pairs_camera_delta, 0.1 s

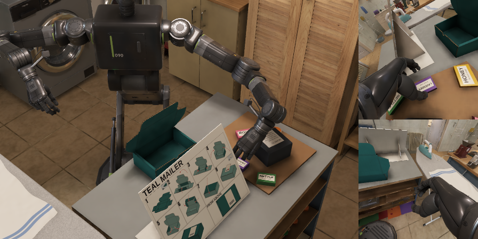R -481 -50 1896, 47 60 64, 17 65 -74, 30, tips 15 24 124, 23 70 126, 6 69 125, -10 40 66, -21 39 59. L 231 134 1880, -18 62 77, 67 -50 55, 67, tips 15 -5 125, 24 -88 125, 6 -88 126, -10 -40 66, -21 -39 59. Base. Camera 2279, -1 -75 -66

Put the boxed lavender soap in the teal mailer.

R: position x=+0 y=+0 z=+0 grip=-1 thumb thumb_x=+0 thumb_y=+0 thumb_z=+0 index index_x=+0 index_y=-1 index_z=+0 middle middle_x=+0 middle_y=+0 middle_z=+0 little little_x=+0 little_y=+0 little_z=+0 | L: position x=+1 y=+5 z=+5 rotation rx=+0.0 ry=+0.0 rz=+0.0 grip=-5 thumb thumb_x=+0 thumb_y=-3 thumb_z=+0 index index_x=+0 index_y=+4 index_z=+0 middle middle_x=+0 middle_y=+4 middle_z=+0 ring ring_x=+0 ring_y=+0 ring_z=+0 little little_x=+0 little_y=+0 little_z=+0 | base forward=+0 left=+0 turn_left=+0.0
